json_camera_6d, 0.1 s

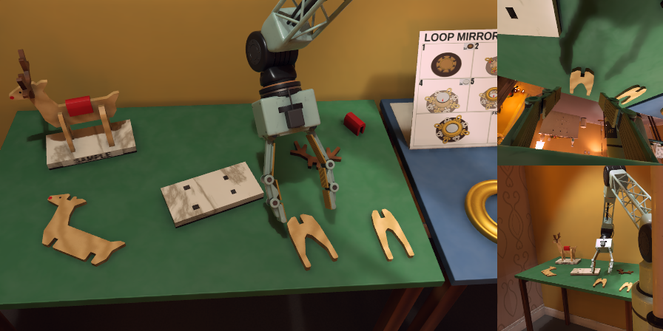R 121 86 979, 22 97 7, 95 -23 23, 101. Camera 856, 1 -68 -73
{"arm": {"position": [0.121, 0.086, 0.979], "rotation": [-0.237, -0.016, 0.971, 0.948, -0.225, 0.227], "gripper": 0.101}}

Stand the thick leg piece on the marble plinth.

{"arm": {"position": [0.121, 0.093, 0.981], "rotation": [-0.254, -0.011, 0.967, 0.939, -0.243, 0.244], "gripper": 0.101}}
